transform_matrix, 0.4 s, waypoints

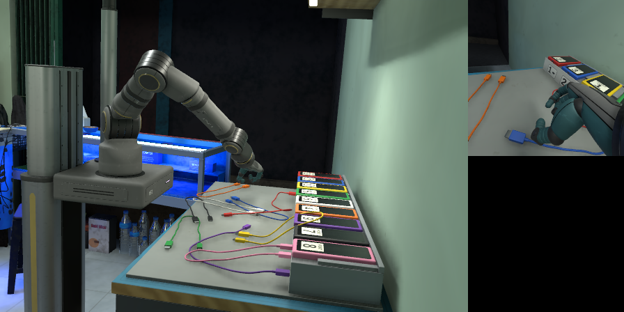R 440 156 922, -29 40 -87, 82 57 -1, 14, tips 14 20 91, 14 58 92, 5 36 62. Base. Camera 618 -1233 1250, -16 97 -17, 98 17 6
matrix: -0.496 0.819 -0.288 0.440 0.714 0.573 0.401 0.156 0.494 -0.007 -0.870 0.922; gripper: 0.014; thumb: 0.014 0.020 0.091; index: 0.014 0.058 0.092; middle: 0.005 0.036 0.062
base: 0.000 0.000 0.000

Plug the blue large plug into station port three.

matrix: -0.649 0.663 -0.373 0.421 0.574 0.748 0.332 0.143 0.499 0.001 -0.867 0.892; thumb: 0.014 0.021 0.091; index: 0.014 0.059 0.092
